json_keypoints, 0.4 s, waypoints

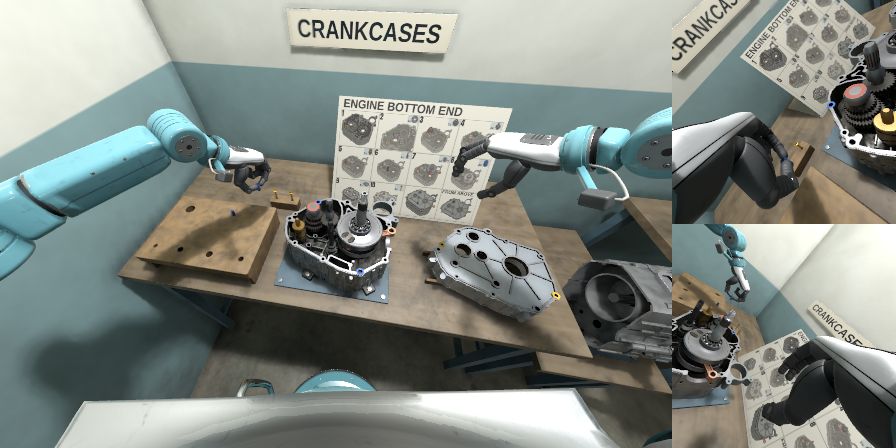R 472 -277 301, 22 19 -96, 74 60 29, 48, tips 15 15 125, 21 78 125, 4 78 126. L 579 191 195, 0 0 -100, -85 53 0, 0, tips 18 -35 106, 19 -55 108, 6 -45 64. Base. Camera 141 -2 601, 61 -1 -79, -2 -100 0
{"right": {"points": [445.8, -299.5, 415.9, 447.3, -297.4, 291.2, 497.7, -256.6, 310.9], "thumb": [14.8, 15.4, 124.5], "index": [20.9, 78.0, 125.4], "middle": [4.1, 78.4, 125.5]}, "left": {"points": [579.0, 191.1, 314.6, 570.7, 196.2, 194.6, 587.7, 185.4, 194.6], "thumb": [17.6, -34.7, 106.1], "index": [18.6, -55.1, 108.3], "middle": [6.4, -44.5, 64.0]}, "base": [0.0, 0.0, 0.000]}

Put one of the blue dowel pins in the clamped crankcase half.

{"right": {"points": [445.9, -299.6, 415.8, 447.4, -297.4, 291.1, 497.7, -256.7, 310.9], "thumb": [14.9, 15.2, 124.5], "index": [20.9, 78.2, 125.9], "middle": [4.2, 78.5, 125.7]}, "left": {"points": [590.8, 76.7, 299.0, 582.8, 81.7, 179.0, 599.7, 71.0, 179.1], "thumb": [18.0, -38.7, 104.6], "index": [19.0, -50.9, 106.2], "middle": [6.4, -44.0, 64.4]}, "base": [0.0, 0.1, 0.000]}
